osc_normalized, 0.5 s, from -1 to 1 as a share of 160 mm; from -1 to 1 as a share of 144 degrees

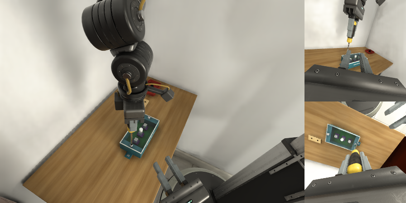R 429 -192 933, 0 0 -100, 0 100 0, 29. L 355 -72 896, 34 -94 0, -94 -34 0, 28. Camera 450 83 1326, -17 -66 -73, -98 15 10

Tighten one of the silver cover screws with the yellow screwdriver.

[0.000, 0.000, 0.050, 0.001, 0.000, 0.076, 1.00, 0.000, 0.000, 0.000, 0.000, 0.000, 0.000, 0.49]
